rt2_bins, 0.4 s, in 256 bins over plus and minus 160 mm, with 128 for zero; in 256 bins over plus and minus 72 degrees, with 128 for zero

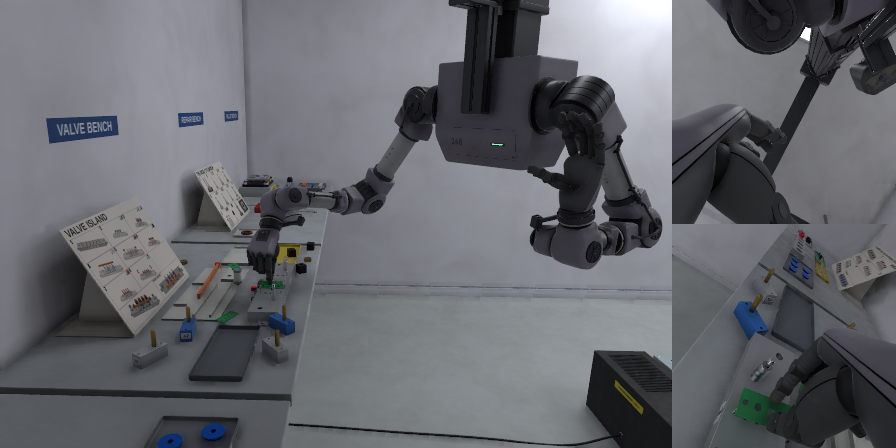R 471 -376 76, 0 0 -100, 77 64 1, 2, tips 14 34 125, 21 57 127, 5 45 64, -12 42 57, -28 39 52. L 245 277 483, 76 -17 62, 61 -13 -78, 96, tips 15 12 123, 26 -105 124, 5 -106 125, -16 -106 122, -40 -102 103. Base. Camera 1084 740 545, -59 -77 -24, -80 60 1

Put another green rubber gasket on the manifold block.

0 128 128 127 128 128 128 255 128 128 128 128 128 128 128 128 128 128 128 128 128 128 128 128 128 128 128 128 128 0 128 128 128 128 128 128 128 128 128 128 128 128 128 128 128 128 128 128
